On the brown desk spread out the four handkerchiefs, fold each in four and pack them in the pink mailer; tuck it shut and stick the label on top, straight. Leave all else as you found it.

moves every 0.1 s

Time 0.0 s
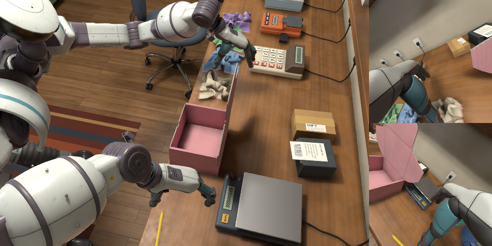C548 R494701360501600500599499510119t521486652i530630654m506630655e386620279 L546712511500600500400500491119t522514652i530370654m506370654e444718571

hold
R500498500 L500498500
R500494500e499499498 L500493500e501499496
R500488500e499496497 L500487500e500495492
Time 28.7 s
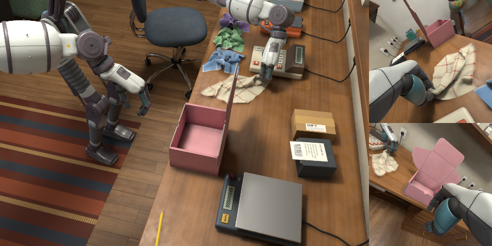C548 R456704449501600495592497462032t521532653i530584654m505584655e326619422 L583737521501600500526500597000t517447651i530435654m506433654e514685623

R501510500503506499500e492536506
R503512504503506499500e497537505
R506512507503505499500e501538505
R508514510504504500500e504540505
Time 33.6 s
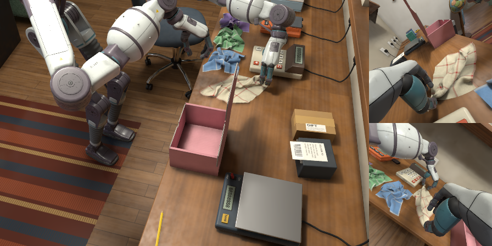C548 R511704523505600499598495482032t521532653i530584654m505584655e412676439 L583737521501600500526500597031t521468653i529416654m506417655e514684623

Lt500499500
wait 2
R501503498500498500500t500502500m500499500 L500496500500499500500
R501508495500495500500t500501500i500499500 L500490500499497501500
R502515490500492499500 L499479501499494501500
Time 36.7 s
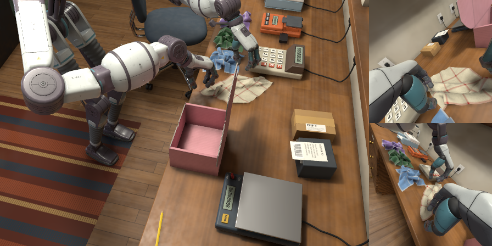C548 R515730507505600501594495535030t521533653i530583654m505584655e395669429 L561729533503600496426505567031t521468653i530416654m506417655e490707652

R504508502 L500510501501494499500
R506512503501500500500 L500514502501492499500
R507516504 L500518502500490499500
R508516505 L500519502500488499500
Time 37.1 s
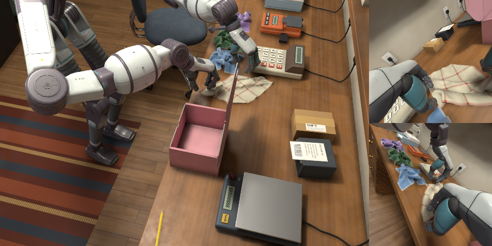C548 R518735508505600502594494535030t521533653i530583654m505584655e397672431 L561734534504600497419506559031t521468653i530416654m506417655e486710651

R507515505 L500518501500489499500
R506514505500500499500 L500516501500491499500
R504510503 L500510501500493500500
R503506502 L499507500501495500500
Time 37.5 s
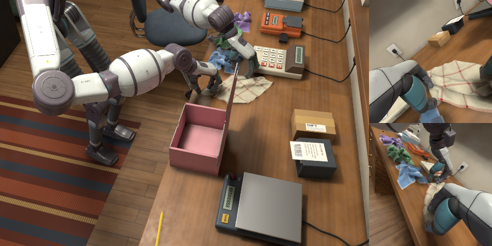C548 R520740510506600502594494535030t521533653i530583654m505584655e399676434 L561741534505600497412506547031t521468653i530416654m506417655e481715648

L500503500
hold
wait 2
R500501500 L500501500
R500502500 L500502500
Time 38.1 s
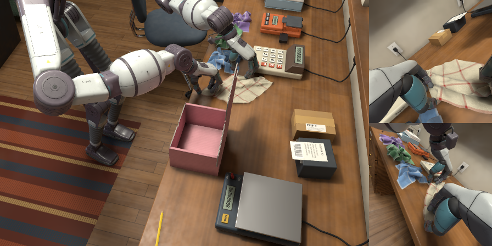C548 R521741510506600502594494535030t521533653i530583654m505584655e399676434 L561742534506600498411506545031t521468653i530416654m506417655e481715647

R500504500 L500503500
R500504500 L501503500
R500504500 L501504500
L500504500
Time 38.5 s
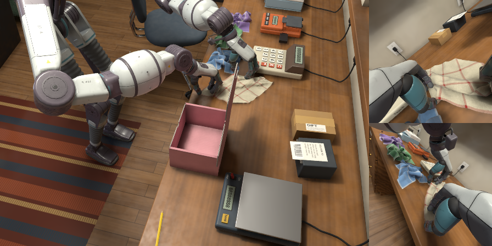C548 R521741511506600502594494535030t521533653i530583654m505584655e400676434 L561743534506600498411506545031t521468653i530416654m506417655e481715647

L500504500
L501504500
hold
L501503500t500500501
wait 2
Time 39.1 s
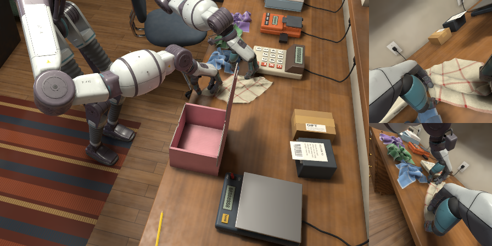C548 R521741511506600502594494535030t521533653i530583654m505584655e400676434 L561743534505600498411505545030t521467653i530416654m506417655e481715647

Lt500501500
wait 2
Rt501499501
hold
R500504500500500501500 L501504500500500500500
R501504500500500502500 L501503500501500502500
R501504500499500502500
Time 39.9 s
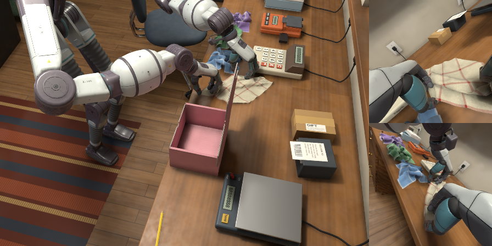C548 R521742511504600502594496535029t521534653i530583654m505584655e401676435 L561743534504600499411504545030t522467653i530416654m506417655e481715646

Rt501498500 L501503499
hold
R500503500
L500503500
hold
Rt500498500
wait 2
Rt500501500i500498500m500498500 Lt500498500i500502500m500502500
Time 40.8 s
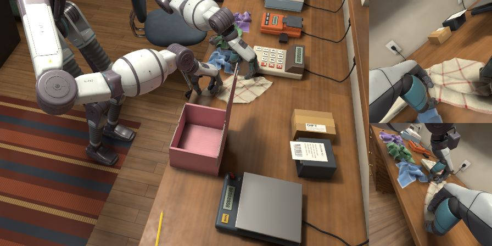C548 R521742510503600501594497535030t522533653i530583654m506583655e401676435 L561743534503600499411503545030t521467653i530416654m506417655e482715646

R500503500t501508499i500495499m500497499 L500504500t501492498i500505499m500503499
Rt501518496i500489497m501494498 Lt501483496i500510498m500506498
R500504500t502525493i500486496m501492497 Lt502478494i500512496m500507497
Rt503526490i500484495m500490497 Lt503474491i500516495m500509497
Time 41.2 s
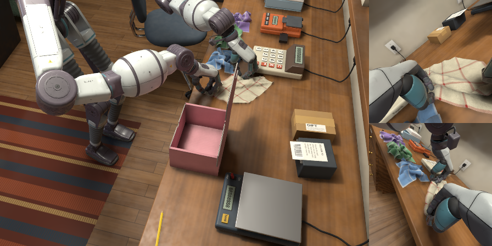C548 R521743510503600501594497535000t523553648i530570651m506576652e401676435 L561744534503600499411503545002t523448648i529429651m506424652e481715646

Rt502515494 Lt502482493i500512496m500508498
R500501500t501505499i499494499m500496500 L500501500t501491497i500507498m500504499
R500502500t500500501i499497500m500500501 L500503500t500496499i500505499m500501501
R500503500t500497502i500499501m500501502 L500504500t500501501i500503500m500499502
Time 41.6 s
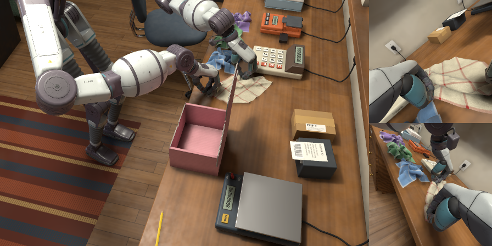C548 R521743511503600501594496535000t522554648i529569652m506571652e401676435 L561744534504600499411504545000t522446648i530429652m506429652e481715646

R501504500t500496503i500501501 L500505500t500504502i500501501m500498502
Rt500495502i500502501 Lt500505503i500500501
Rt500486504i500512503m500508503 Lt500506502i500498501m500499501
R501501500t500482504i500514503m500510503 L501501500500500500500t499506502i500497501
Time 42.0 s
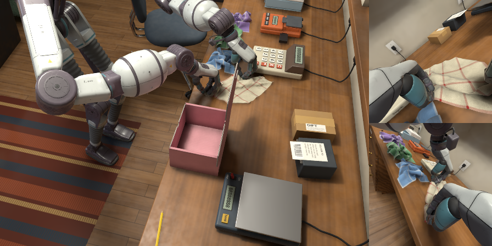C548 R521742511504600501594496535005t522548651i530573653m506574654e401676435 L561744534504600498411504545000t522449650i530430653m506428653e481715646

Rt500481504i500514503m500510503
Rt499484502i500509501m500507501
Rt499487502i501500500
Ri500496499
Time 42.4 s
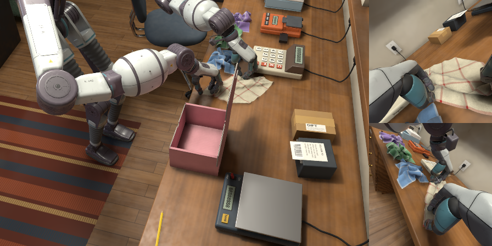C548 R521742511503600501594496535026t521536653i530582655m506582655e401676435 L562744534504600498411504545004t522451651i530427653m506427654e481715646

Rm500501500
Ri500497500m500498500 Lt500504502i500499501
Rt500495501m500496499 Lt500505502m500499501
hold
Rt500496501 Lt500499500i500504499m500502500
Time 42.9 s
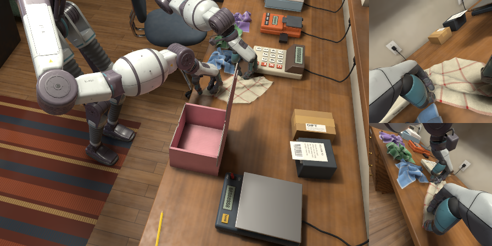C548 R521742511503600501594497535025t521534654i530579655m506580654e402676435 L562744534504600498411505545005t522452652i530426654m506427654e481715646

R499504499t500497501 L500504500t500493498i500507498m500504499
Lt501492497i500507497m500504498
Rt499498501 Lt500494499i500504499
Lt500499500i500501500m500501500
Rt499498500
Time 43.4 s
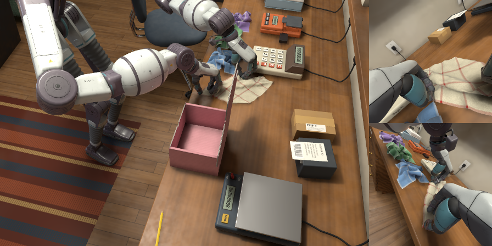C548 R521742511503600501594497535023t521535654i530579655m506579654e402676435 L562744534504600498411504545000t522448651i530431653m506431653e481715646

Lt500501501i499500500m500500501
Rt499499500 L500504500t500503501i500499500
Lt500504502i500499501m500499501
Lt500505502i500499501
Rt499500500 Li500499501
Rt500501500i500498500
Rt500504500i500497500m500496500 Lt500501500i500502499m500502499
Rt501510497i500494498m500498499 L500504500
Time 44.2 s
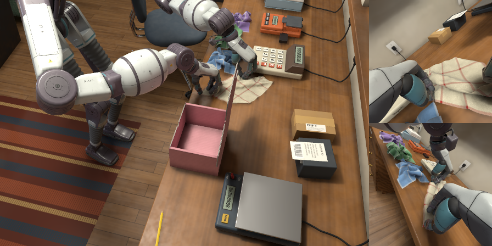C548 R521742510503600501594497535019t521537654i530576655m506577654e401676435 L562744534504600498411505545000t522448651i530431653m506431654e481715646

Rt502522494i499487496m500494498 Li500502500
Rt503529490i499482494m500492497 Lt500499500i500502500
Rt503527488i499482492m500490496 L500504500t501489496i500508497m500504498
R500501500t503519491i500486494 Lt503477490i499516493m501508496
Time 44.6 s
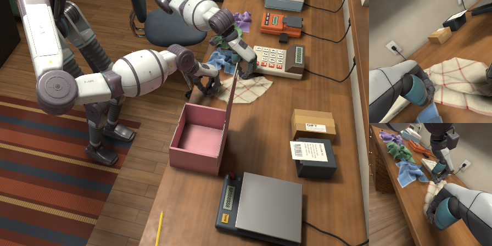C548 R521742510503600501594497535000t521556648i529567652m506568650e401676435 L562744534504600498411505545000t521446650i530433653m506434652e481715646

R500502500t503515494i500487495m500497500 Lt504472487i499519491m501509496
R501504500t503511496i500488496m500500501
Rt503509497i500490497m500500501
R500504500t502506499i500493498m500501501 Lt506474487i501520491m500507497
Rt502508498i500492498m500500501 L501504500
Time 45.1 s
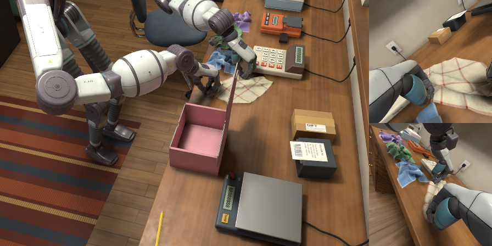C548 R521742510504600501594496535000t521554650i530567653m506568652e401676435 L561744534504600498411505545000t519444650i527433653m506436652e481715646

Rt502509497i499491497m500499500 L501505500
Rt504520491i499484493m500495498
Rt505526488i499480491m501493497 L501504501t507473487
R500504500
Rt505525488
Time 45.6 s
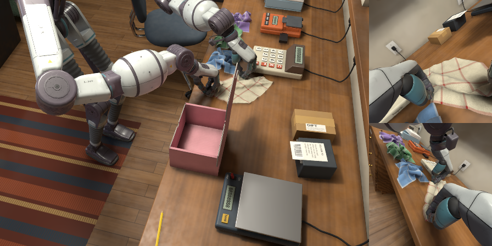C548 R521742510504600501594496535000t520556650i530566653m507565651e401676435 L561744534504600498411505545000t519444650i526433653m506436652e481715646

Ri499479491m500494498
hold
Rt501491503i498503501m499505503
R501500500500500500500t501493504i496503502m500502503 L501501500500500500500
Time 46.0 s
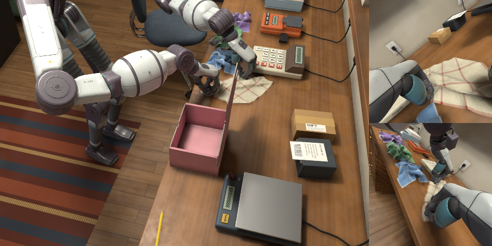C548 R521742510504600502594496535000t520556650i533563653m506565652e401676435 L561744534504600498411505545000t519444650i526433653m506436652e481715646

Rt501496503i496500502m500499502
Rt502500502m500496501 Li503521491
Rt501503501i500495499m500495500
Rt501505500m500495500 Lm501507497
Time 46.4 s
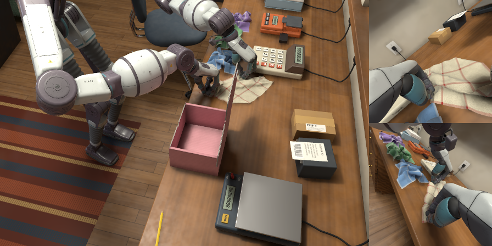C548 R521742511504600502594496535000t520551654i530565655m506564655e401676435 L562744534504600498411505545000t520444650i530433653m506436652e481715646

Rt503513495i499488496m500495497
Rt504527488i498479491m501491494
Rt506538481i498472487m501488493 L500502499m500508496
R500503499 L500503500
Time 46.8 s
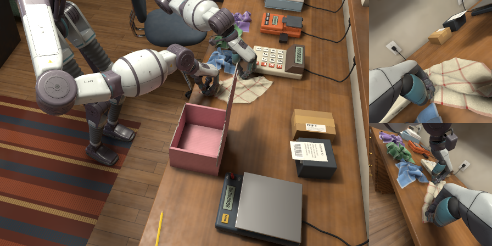C548 R521742510504600501594496535000t519554653i531562655m506561654e401676435 L562744534504600498411505545000t521444650i530434653m507437652e481715646

R500503500 L500504500
Li499521490
R501504499
hold
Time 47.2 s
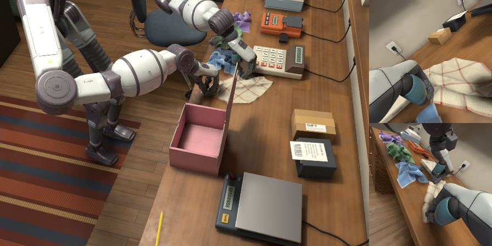C548 R521742510504600502594496535000t518554653i530562655m505561654e401676435 L561744534505600497411505545000t519444650i525433653m506437652e481715646

Lt507472486
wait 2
R500503499 L501503500
R500502499 L501501500
R501499499 L501498500
R501495499 L501494500
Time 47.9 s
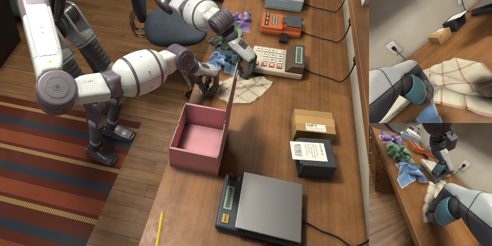C548 R521742510504600501594496535000t518554653i530562655m505561654e401676435 L562744534504600498411505545000t519444650i525433653m506437652e481715646

R501491500 L500490500
R500490500 L499489500
R499490500 L500489500
R499491500 L500490500
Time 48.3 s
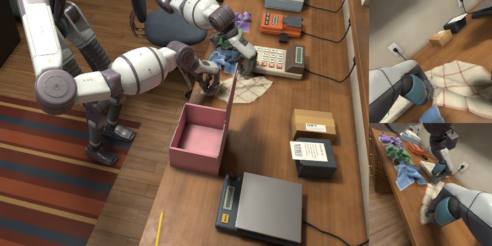C548 R521738510504600501594496535000t518554653i530562655m505561654e401675434 L562739534504600498411505545000t519444650i526433653m506437652e482714646

R500491500t503498501i500503500m501504501 L500490500
R500493500 L500492500
R501494500 L501493500
R500497500t503505498i500495498m501499499 Lt506478490i504517493m500505498
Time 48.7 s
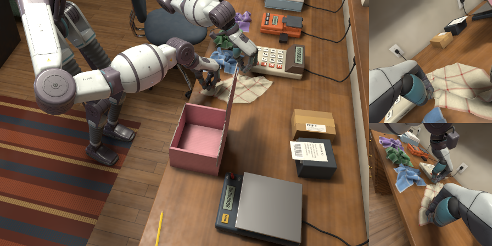C548 R521735510504600501594496535000t519552653i530566655m506564655e401674433 L562736534504600498411505545000t519444650i526433653m506437652e483714645

Rt503508497i499493497m500497498 L500498500t505485493i504513495m500502499
Rm500497499 L500500500t503493496i502508497m499500500
Rt502505498i500496498m500498499 Lt501500499i499502499m500498501
Rt502500500i501498500m501500500 Lt500507501i500498501m500496502
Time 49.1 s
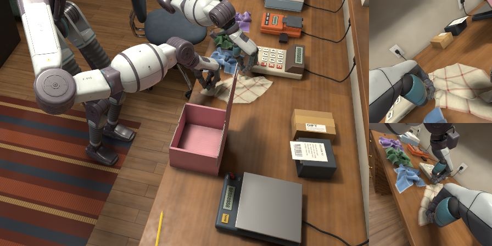C548 R521734510504600501594496535000t519553653i530565654m506563654e401674433 L562735534504600498411505545000t520445650i531433654m505436653e483714645

hold
Rt501501499 Lm500498501
R500500500t501501499i500499499 Lt500508502i500498501
Rt501502499 Lt500503502i500502501m500502501
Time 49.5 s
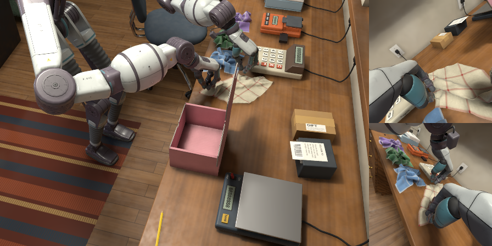C548 R521734510504600501594496535000t520551652i531565655m506564654e401674433 L562735534504600498411505545000t520452651i531431655m505433654e483714645

Ri500499499 Lt500504501i499502500m500499500
Rt501499500i500502500m499502500 Lt501505501i499494500m500492500
R501500501t501487501i501513501m499510500 Lt501508500i500489499m500488499
R501500502500499500500t500475501i501522501m499526503 L501500501t501510500i500487500m500487500
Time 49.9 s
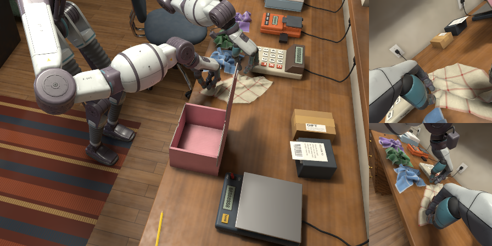C548 R521734510504600501594496535000t521548653i531569655m506567654e402674433 L562735534504600498411505545013t521459653i530426655m505426654e483714645

R501500503500498500500t500475500i499523500m500519500 L502500501t500510500i500489500m500489500
R502500504500498501500m500515500 L503500501500501501500t500510500i499490499m501489500
R502500504500498501500t501494500 L503500500t500510500i500491499m501490500
R502500505500497500500m500504500 L503501501
